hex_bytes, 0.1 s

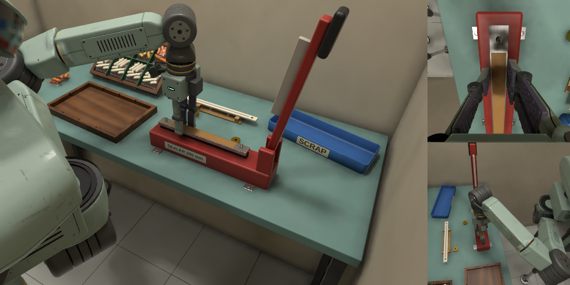R -63 495 671, -1 100 0, 48 0 88, 24. Base. Camera 577, 2 64 77, 100 -3 0

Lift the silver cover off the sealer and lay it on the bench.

8008067A0800800800E08800800800
